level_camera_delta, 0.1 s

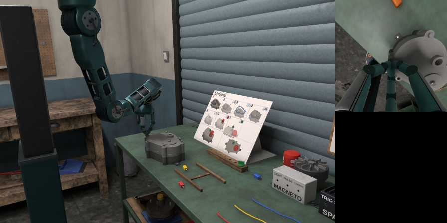R -128 408 1279, 0 100 0, 75 0 -66, 0, tips 0 -8 153, 7 4 154, -5 3 152. Base. Camera 520, -1 24 97, 100 5 0

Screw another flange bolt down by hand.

R500510500499479500500t500510495i487493492m509495495 B500500500
